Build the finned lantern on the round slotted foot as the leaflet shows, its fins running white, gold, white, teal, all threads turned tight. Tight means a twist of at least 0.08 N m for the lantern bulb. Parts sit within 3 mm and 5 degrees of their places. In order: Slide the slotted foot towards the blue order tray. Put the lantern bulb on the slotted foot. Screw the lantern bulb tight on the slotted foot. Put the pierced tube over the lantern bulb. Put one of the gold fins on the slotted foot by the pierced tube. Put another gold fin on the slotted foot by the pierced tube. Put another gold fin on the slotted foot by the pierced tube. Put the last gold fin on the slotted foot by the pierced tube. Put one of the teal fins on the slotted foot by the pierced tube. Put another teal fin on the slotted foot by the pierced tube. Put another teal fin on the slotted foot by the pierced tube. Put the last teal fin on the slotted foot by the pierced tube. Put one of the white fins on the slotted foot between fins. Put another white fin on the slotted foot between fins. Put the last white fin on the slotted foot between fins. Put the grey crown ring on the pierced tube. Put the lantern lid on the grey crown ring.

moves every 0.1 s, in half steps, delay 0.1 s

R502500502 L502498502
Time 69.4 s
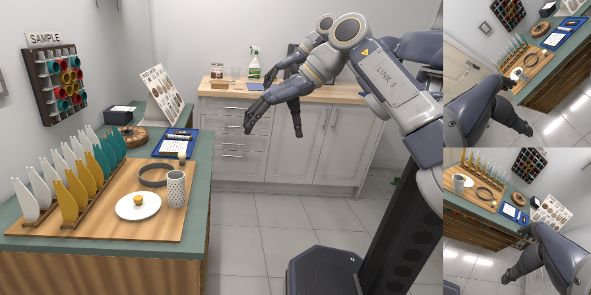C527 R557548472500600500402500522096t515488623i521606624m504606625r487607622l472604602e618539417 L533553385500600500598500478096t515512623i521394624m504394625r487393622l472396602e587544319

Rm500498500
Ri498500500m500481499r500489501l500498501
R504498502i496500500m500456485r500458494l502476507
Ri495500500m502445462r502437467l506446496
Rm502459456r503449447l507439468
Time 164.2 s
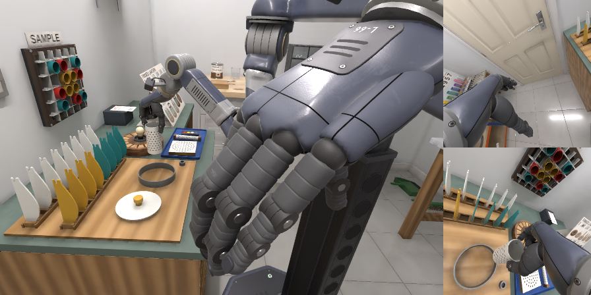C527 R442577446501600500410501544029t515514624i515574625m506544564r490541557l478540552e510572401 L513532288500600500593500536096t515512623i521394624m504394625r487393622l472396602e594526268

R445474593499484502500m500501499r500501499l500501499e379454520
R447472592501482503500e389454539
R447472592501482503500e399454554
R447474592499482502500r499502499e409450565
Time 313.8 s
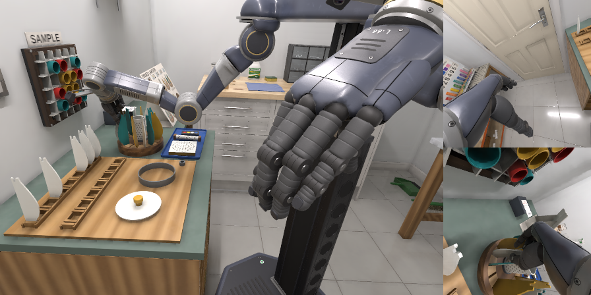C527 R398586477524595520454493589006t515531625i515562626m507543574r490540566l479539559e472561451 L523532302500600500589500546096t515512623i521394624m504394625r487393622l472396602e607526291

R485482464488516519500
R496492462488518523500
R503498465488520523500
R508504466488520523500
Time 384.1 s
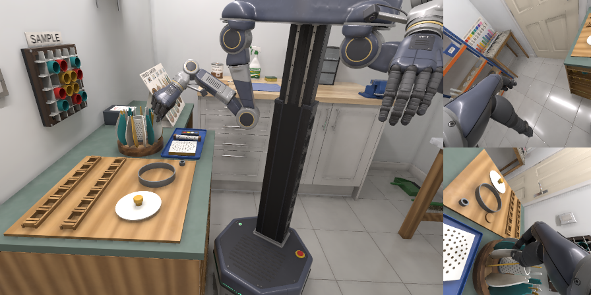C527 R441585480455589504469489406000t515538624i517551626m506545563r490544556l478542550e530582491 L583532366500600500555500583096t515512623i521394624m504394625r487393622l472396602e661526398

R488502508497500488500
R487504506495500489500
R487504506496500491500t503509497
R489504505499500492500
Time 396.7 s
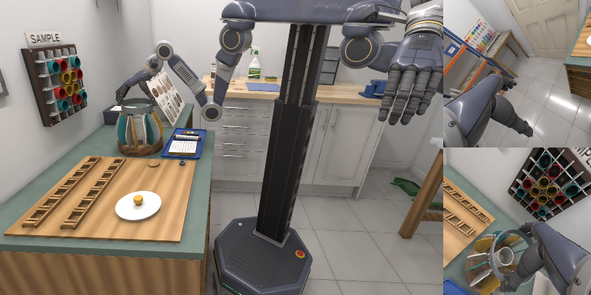C527 R417573486498600497401497488096t515478618i521611621m504613621r487609620l472605602e492581507 L583532367500600500555500583096t515512623i521394624m504394625r487393622l472396602e661526398

R500502500497500497500
R501508502497500499500
R501510502
R501510502
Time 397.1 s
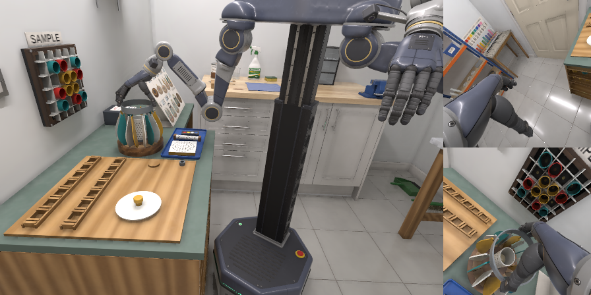C527 R417574486499600495401498488096t515478618i522611621m504613621r487609620l472605602e493581507 L583532367500600500555500583096t515512623i521394624m504394625r487393622l472396602e661526398

R501510502
R501510502
R501510502
R501510502t499510503i498482505m500495501r501495502
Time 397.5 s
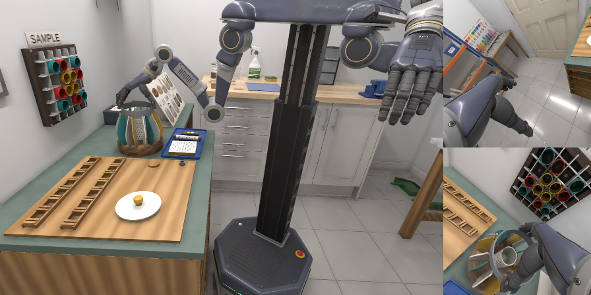C527 R417577486499600495401498487096t515478618i522611621m504613621r487609620l472605602e495581506 L583532367500600500555500583096t515512623i521394624m504394625r487393622l472396602e661526398

R501510502
R502510504
R502508504
Rr501494502
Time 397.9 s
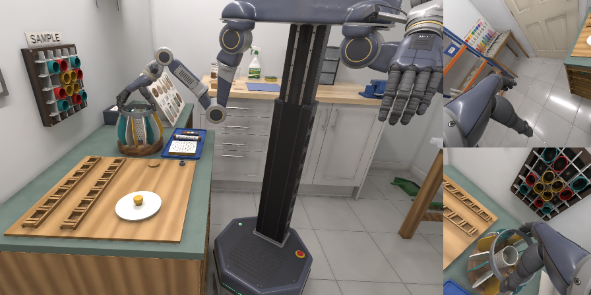C527 R417578486498600495401498487096t516477618i521611621m504612622r487609621l472605602e497582506 L583532367500600500555500583096t515512623i521394624m504394625r487393622l472396602e661526398

hold
R499500503
hold
hold
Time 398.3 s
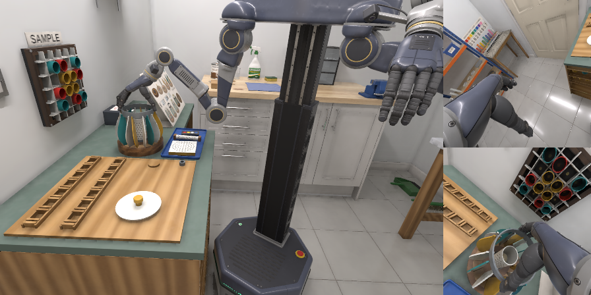C527 R417578486498600495401497488096t516477618i521611621m504612622r487609621l472605602e497582506 L583532367500600500555500583096t515512623i521394624m504394625r487393622l472396602e661526398

hold
hold
R501502502500500500500
Rt497517504i499477505m501493501r502492502
R501504502t497522506i499474506m501491502r502491502
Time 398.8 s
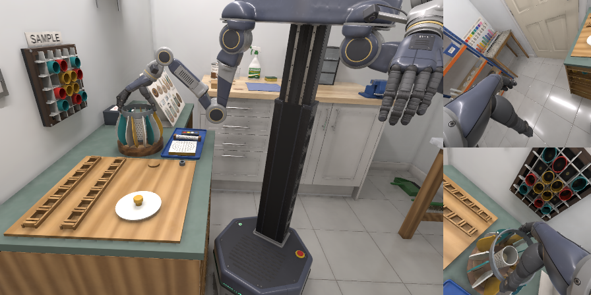C527 R417578486498600495401497487096t516477618i521611621m504612622r487609621l472605602e497582506 L583532367500600500555500583096t515512623i521394624m504394625r487393622l472396602e661526398

R501506502t497523506
hold
R500506500499492498500i498474505r501492502
R502508499501478497500
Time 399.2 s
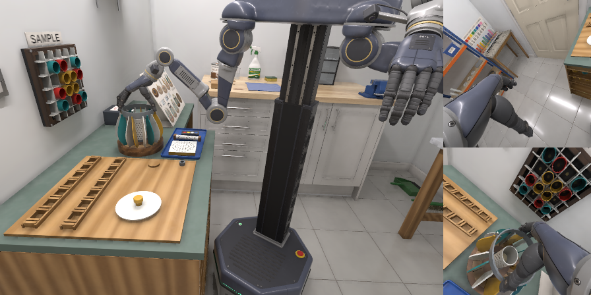C527 R417578486498600495401497487096t516478618i522611621m504612622r488608621l472605602e497582506 L583532367500600500555500583096t515512623i521394624m504394625r487393622l472396602e661526398

R503508503501466497500
R503508503498462501500
R503508503498462501500
R502508504501462497500t496522505r502492502
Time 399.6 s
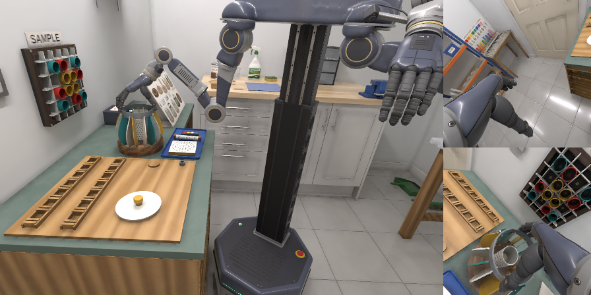C527 R418578486499600494407497463096t516477618i521611621m504612622r487608621l472605602e496581508 L583532367500600500555500583096t515512623i521394624m504394625r487393622l472396602e661526398

R502508504501460497500
R503508503497460499500
R503508503497462499500
R502508504499462498500
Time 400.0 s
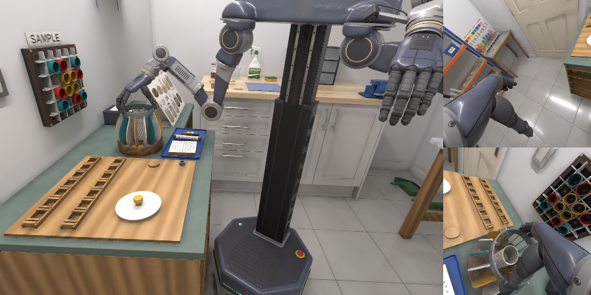C527 R418578486501600494420497440096t516478618i521611621m504612622r487608621l472605602e493580510 L583532367500600500555500583096t515512623i521394624m504394625r487393622l472396602e661526398

R502508504500468500500
R502508504500482500500t494521505i499473506r502491502
R501508502499496498500
R501508502499502498500
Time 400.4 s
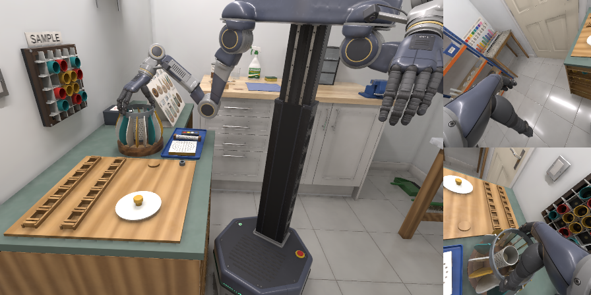C527 R419579486502600495434497425096t516478618i521611621m504612622r487608621l472605602e489579512 L583532367500600500555500583096t515512623i521394624m504394625r487393622l472396602e661526398

R499508503499504498500
hold
hold
hold
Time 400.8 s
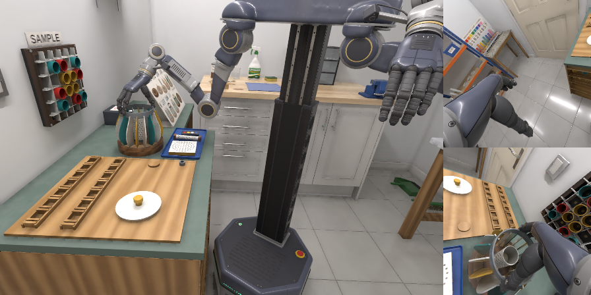C527 R419578486502600494433497426096t515477618i522611621m504612622r488608621l472605602e489579512 L583532367500600500555500583096t515512623i521394624m504394625r487393622l472396602e661526398

R501512502
R501516502
R501520502
Rt496521505i498472505
R499520503t502531507i499481505m500490502r500495501
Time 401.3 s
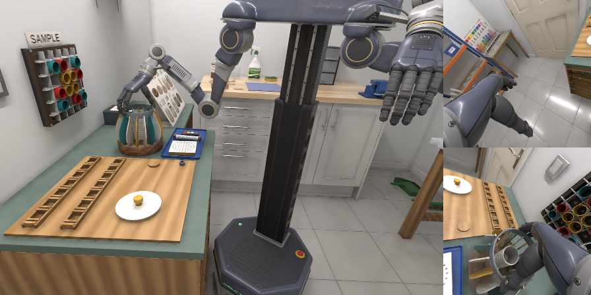C527 R419579486501600495432497426096t514477618i522611621m504612622r488609621l472605602e490579512 L584532367500600500555500583096t515512623i521394624m504394625r487393622l472396602e661526398

R499522503
R499522503499508498500
R498522501499516498500
R500524500499520498500
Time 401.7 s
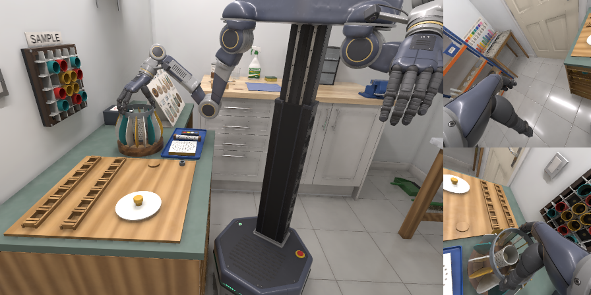C527 R419579486501600495428497430096t517479619i522613621m504613622r487610620l472605602e490579511 L584532367500600500555500583096t515512623i521394624m504394625r487393622l472396602e661526398

R500524500499520498500r501495501
R500522500499512498500
hold
hold
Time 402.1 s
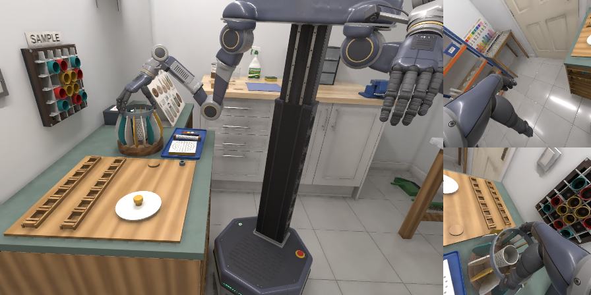C527 R419579486501600495422497437096t517479619i522613620m504613621r487610620l472605602e492580510 L584532367500600500555500583096t515512623i521394624m504394625r487393622l472396602e661526398

Rt499530506r501496501
R496502502500500500500
R498500501499500498500
hold
R503502501
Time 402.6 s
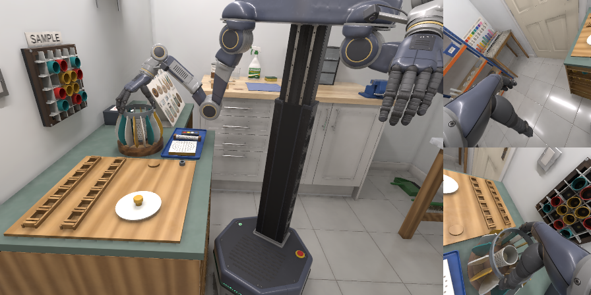C527 R418578486502600495422498437096t518480619i522613620m504614621r487610619l472605602e491580510 L583532367500600500555500583096t515512623i521394624m504394625r487393622l472396602e661526398

hold
hold
hold
R500502504
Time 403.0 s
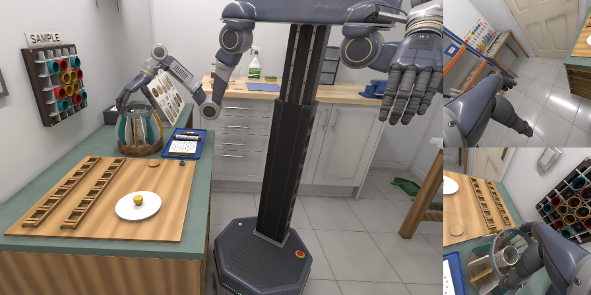C527 R418578486502600495422498437096t518480619i522613620m504614621r487611619l472605602e491580510 L583532367500600500555500583096t515512623i521394624m504394625r487393622l472396602e661526398

hold
R500502504
hold
hold
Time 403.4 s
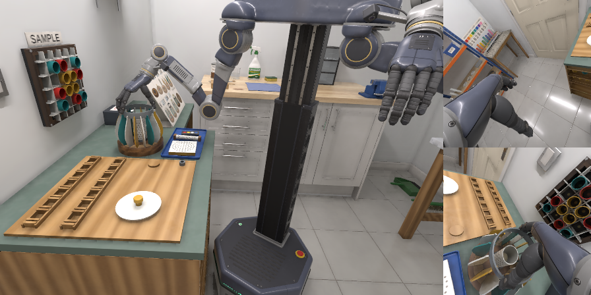C527 R418578486502600495422498437096t518480619i522613620m504614621r487611619l472605602e491580510 L583532367500600500555500583096t515512623i521394624m504394625r487393622l472396602e661526398

hold
Rt500516505i499489504m500494502r500498501
Rt499500500i500500501m500500501r500500501
R501504502t500499499i500501499m500501499r500502499l500502499
Rt500497498i500502498m500502498r500503498l500503498
Rt498497498i500505497m500503497r500503497l500504497
Rt499494496i500507494m500507494r500507495l501507494
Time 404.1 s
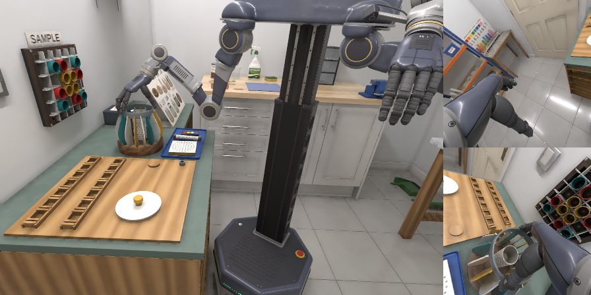C527 R418579486501600495422498437096t518477618i522616620m504616620r487613618l472606601e492580510 L583532367500600500555500583096t515512623i521394624m504394625r487393622l472396602e661526398

Rt498494495i500507494m500505496r501508495
Rt499497497i500506494r501506496
Rt498501499i499500499
hold
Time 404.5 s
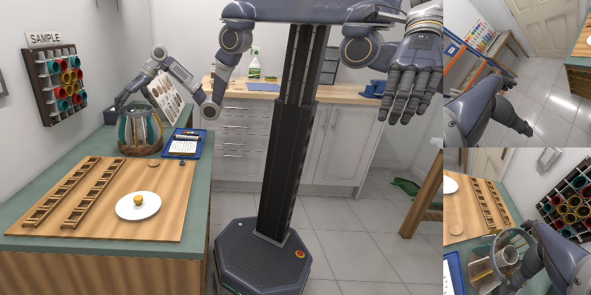C527 R418579486502600495422498437096t516471613i522624613m504622616r488621613l473611598e492580510 L583532367500600500555500583096t515512623i521394624m504394625r487393622l472396602e661526398

Rl499504497
hold
R501496502t500498499l499504497
R501494502l499505496
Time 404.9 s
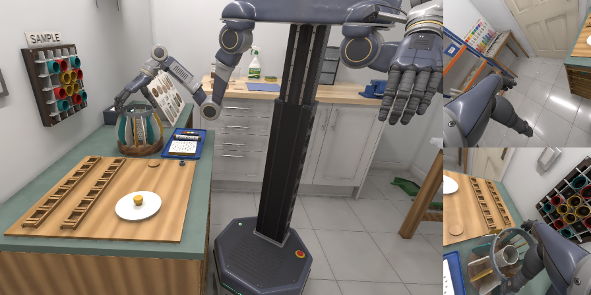C527 R418579486502600495422498437096t515475615i521621615m504622616r488621612l473613596e492580510 L583532367500600500555500583096t515512623i521394624m504394625r487393622l472396602e661526398

R501490502
R501484502
R501476502
R501472502
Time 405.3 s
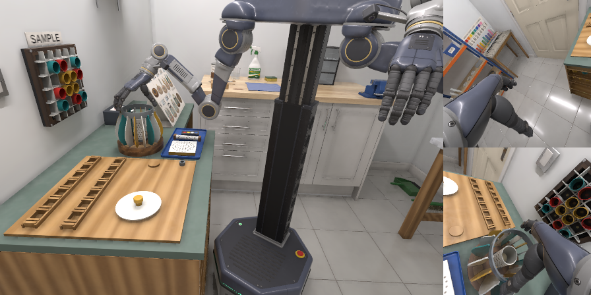C527 R418576486502600495422498437096t515474615i521621615m504622616r488621612l472617593e489579511 L583532367500600500555500583096t515512623i521394624m504394625r487393622l472396602e661526398

R501478502
R501490502
hold
hold
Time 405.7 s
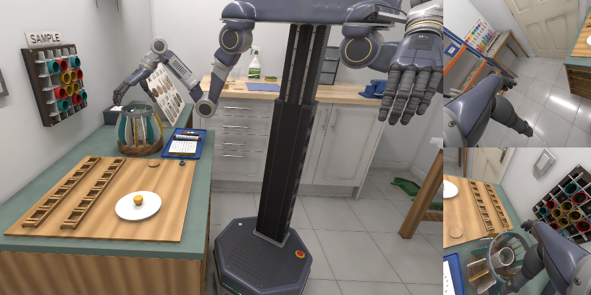C527 R418572486502600495422498437096t515474615i521621615m504622616r488621612l472617593e487578512 L583532367500600500555500583096t515512623i521394624m504394625r487393622l472396602e661526398

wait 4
R510494474500502500500t500505504i500490506m500491506r500491506l500491507
R519490444500506500500t500512507i500487508m500488508r500488508l500488509
R524494421500506500500t500511507i500487508m500488508r500488508l500489508
R527500407501506502500i500489505m500488504r500488504l500490506
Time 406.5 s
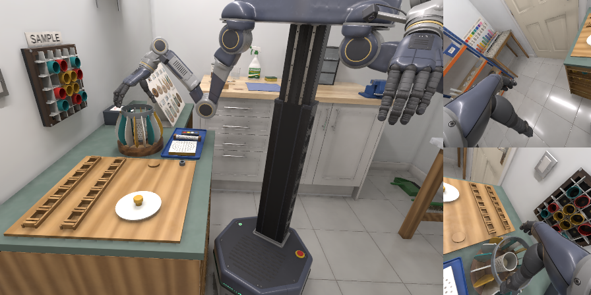C527 R421571478502600495420498440096t515481619i521611621m504613622r488612619l472605602e487579509 L583532367500600500555500583096t515512623i521394624m504394625r487393622l472396602e661526398

R529506404503508501500t500503502i500488504m500487502r500487502l500489505
R529508404502508499500t500509503i500490502m500488501r500488500l500490505
R529508404500508500500t500513502i500490500m500487500r500488500l500491503
R529510404500508500500i500489500m500488500r500488500l500489502e489498481
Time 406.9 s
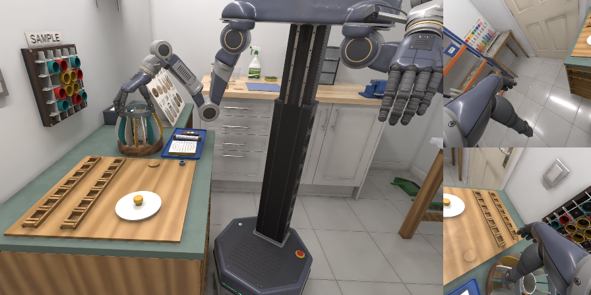C527 R427573456501600496417499444093t515490624i521597626m504597625r488597621l472592608e488580503 L583532367500600500555500583096t515512623i521394624m504394625r487393622l472396602e661526398

R528512405500508500500t500510500i500489500m500488500r500488500l500487501
R528514405501508502500t500511500i500487500m500488500r500488500l500495500
R528520406501506502500t500512500i500488500m500488500r500489500l500497500
R529528408500506500500t500512500i500495500m500495500r500495500l500498500
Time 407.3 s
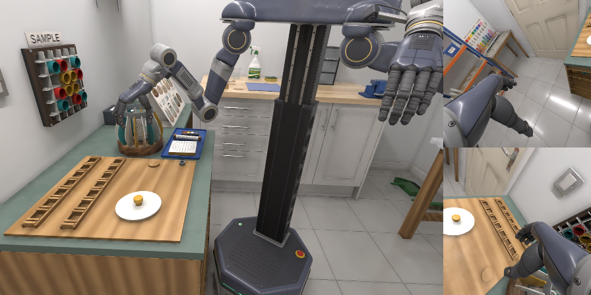C527 R432575437501600497414499449067t515503624i521585625m504584625r488583621l472580610e484578498 L583532367500600500555500583096t515512623i521394624m504394625r487393622l472396602e661526398

R528536411500508500500t500511500i500495500m500496500r500496500
R525542412500508500500t500503500
R524548417500508500500t501512499i500490499m500494499
R525554419500508500500t500502500i500499500m500499500
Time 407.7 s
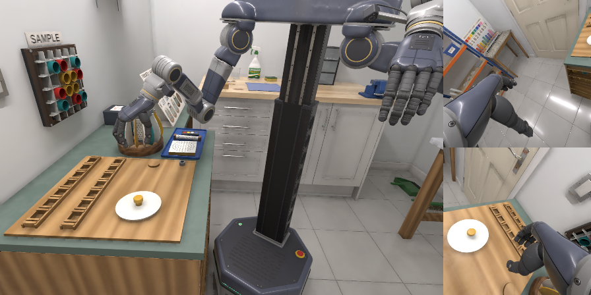C527 R439585414501600498411500454045t515515624i521576625m504576625r488576622l472578609e481576488 L583532367500600500555500583096t515512623i521394624m504394625r487393622l472396602e661526398

R526556421500508500500t501514498i500494499m500497499e485486461
R524556421500506500500t500497500i500504500m500502500
R521554429500506500500
R517552440500506500500m500502501
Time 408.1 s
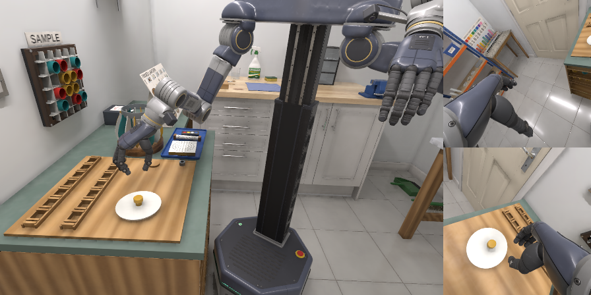C527 R443596398501600500409501459033t516525624i521571625m504573624r488576622l472578609e478574481 L583532367500600500555500583096t515512623i521394624m504394625r487393622l472396602e661526398

R513542459500504500500
R508532479
R503516492
R500506500
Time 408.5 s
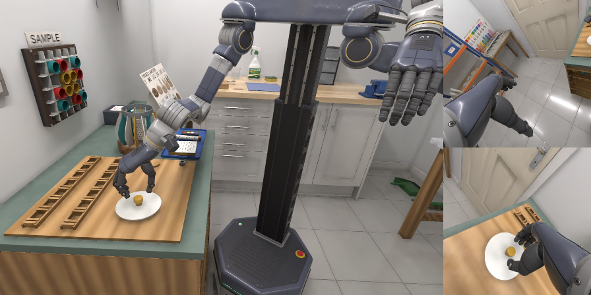C527 R446606387501600500408501462042t515518624i521575625m504576625r488576622l472578609e478572475 L583532366500600500555500583096t515512623i521394624m504394625r487393622l472396602e661526398

hold
hold
hold
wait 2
R498498505500502500500
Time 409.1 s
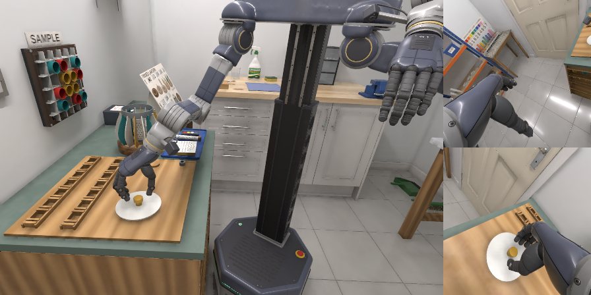C527 R446607387501600500408501462042t515518624i521575625m504576625r488576622l472578609e479572475 L583532366500600500555500583096t515512623i521394624m504394625r487393622l472396602e661526398

hold
R499498503
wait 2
R500512504t500505500i500496500m500495500r500495500l500496500
R500524504499498503500
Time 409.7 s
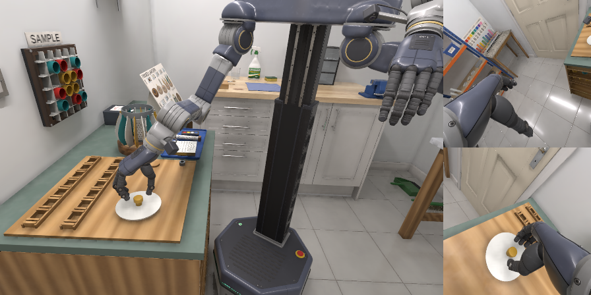C527 R446607387501600500407501463042t515518624i521575625m504575625r488576622l472578609e479572475 L583532366500600500555500583096t515512623i521394624m504394625r487393622l472396602e661526398

R500524504t500505500m500495500r500495500l500496500
R499518503t500504500i500496500m500495500r500495500l500496500
Rm500495500r500495500l500495500
R501502502t500503500i500496500m500495500r500495500l500495500
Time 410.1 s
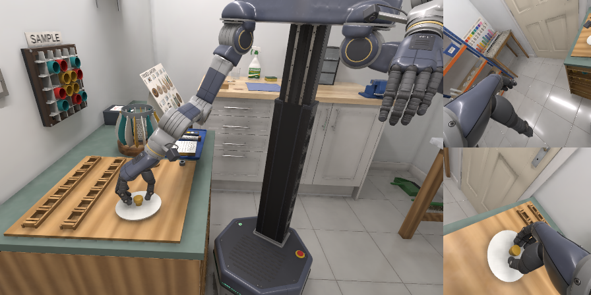C527 R446611388500600500408500462032t515523624i521571625m504569625r488570622l472573610e480573476 L583532367500600500555500583096t515512623i521394624m504394625r487393622l472396602e661526398

Rt500503500i501496500m500495500r500495500l500495500
Rt499503500m500495500r500495500l500494500
Rt499504500i500496500m500499499r500495500l500494500
Rt500504500i500496500r500495500l501494500
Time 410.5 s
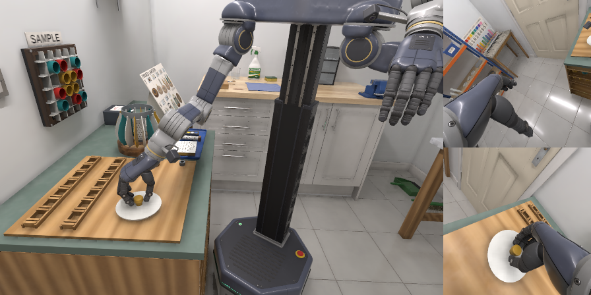C527 R446612388500600500408500462023t515527624i521566625m504563626r488562622l472565610e480573476 L583532367500600500555500583096t515512623i521394624m504394625r487393622l472396602e661526398

Rt500499500r500495500l501494500
Rt500501500i500501500r500499500l500499500
Rt500508498i500498499m500498500
Rt501515496i499494498m500496499
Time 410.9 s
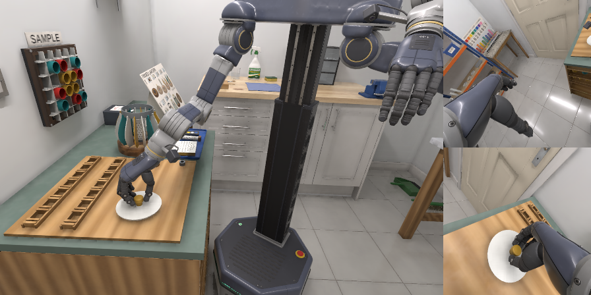C527 R446612388500600500408500462022t515527625i521564625m504564625r488558622l472560610e480573476 L583532367500600500555500583096t515512623i521394624m504394625r487393622l472396602e661526398

Rt501518495i499492498m500495499
R499498503t501516495
R499494503i500491498m500494498r500499500l500499500
R500486504m500493498
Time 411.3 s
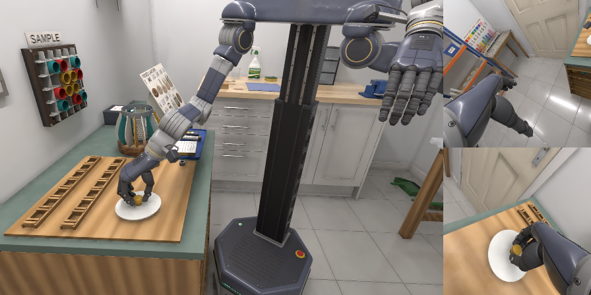C527 R446611388500600500408500462018t515531624i521564625m504564625r488559622l472561610e480573476 L583532367500600500555500583096t515512623i521394624m504394625r487393622l472396602e661526398

R497466512t501514496i500490497
R492446526
R487432545
R484426562e490502526
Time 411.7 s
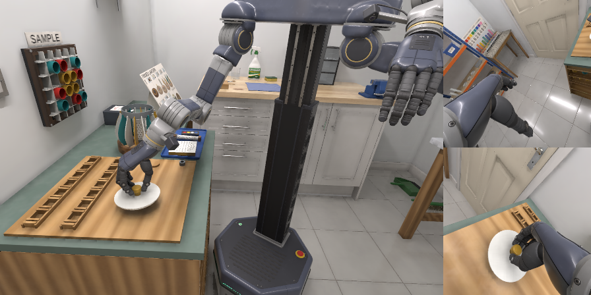C527 R445601393499600500408499462018t515530624i521563625m503564626r488558622l472560610e480574478 L583532366500600500555500583096t515512623i521394624m504394625r487393622l472396602e661526398

R481424570e488500527
R479428571e489500525
R479430571
R480430573
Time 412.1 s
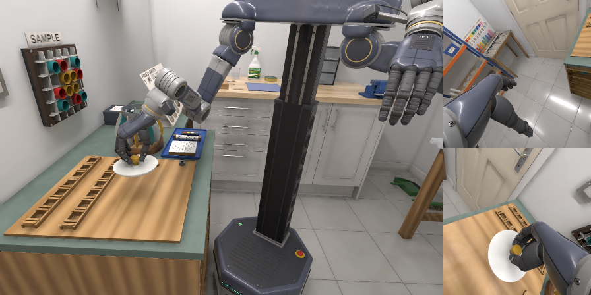C527 R440585408499600499408499462018t515530624i521563625m503564626r488558622l472560610e478574485 L583532367500600500555500583096t515512623i521394624m504394625r487393622l472396602e661526398

R479430575
R480436577
R477444582
R474452588
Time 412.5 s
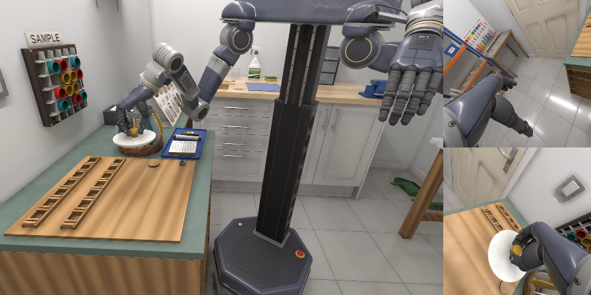C527 R436572422499600499408499462018t515530624i521563625m503564626r488558622l472560610e476574488 L583532367500600500555500583096t515512623i521394624m504394625r487393622l472396602e661526398

R473466593
R474478595e502502539
R473488597501500497500e508506542
R472494600m501493497e517508538
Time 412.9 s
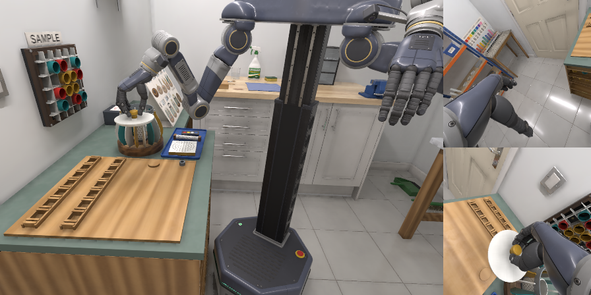C527 R430565446500600500408500462018t515530624i521563625m503564626r488558622l472560610e477575498 L583532367500600500555500583096t515512623i521394624m504394625r487393622l472396602e661526398

R472498600e523510536
R473500597e521508532
R473500597e517506529
R473500597e513502529
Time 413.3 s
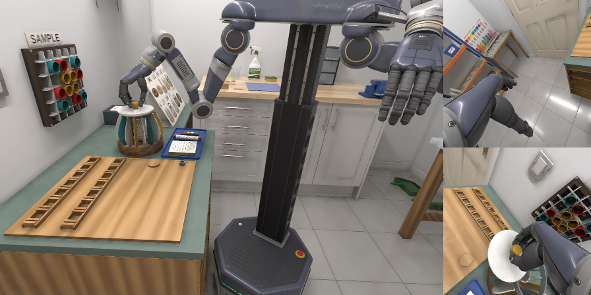C527 R423565467501600500408500462018t515530624i522563625m504563625r488558622l472560610e481577505 L583532367500600500555500583096t515512623i521394624m504394625r487393622l472396602e661526398

R475502592
R477504582
R484506562
R489506540503502501500
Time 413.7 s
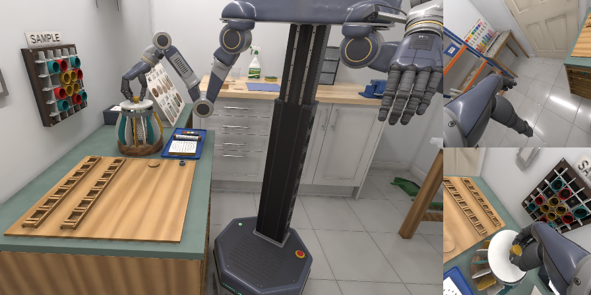C527 R419566485501600500408501462018t515530624i522563625m504563625r488558622l472560610e484577510 L583532367500600500555500583096t515512623i521394624m504394625r487393622l472396602e661526398

R496504519
hold
hold
hold
hold
